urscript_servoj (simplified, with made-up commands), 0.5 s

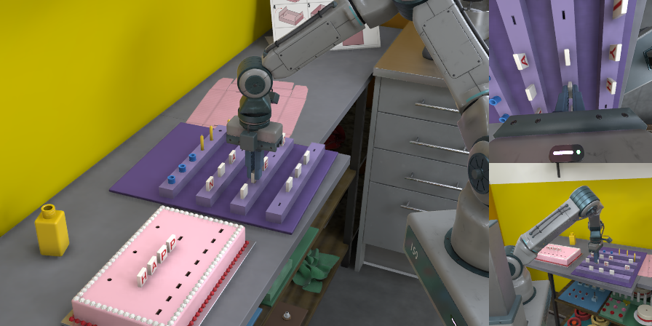R joints -97 -54 -127 100 -53 54 113, 420 -381 56, -1 0 -100, -87 49 1, 7. Torso joints 464. Base. Camera 599 847 804, -11 -86 -50, -99 13 0
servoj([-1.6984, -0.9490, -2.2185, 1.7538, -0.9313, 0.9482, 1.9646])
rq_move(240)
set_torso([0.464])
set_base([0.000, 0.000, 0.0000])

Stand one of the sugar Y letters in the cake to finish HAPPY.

servoj([-1.6572, -0.8957, -2.0687, 1.7417, -0.8969, 1.0813, 1.6463])
rq_move(242)
set_base([0.000, 0.000, 0.0001])
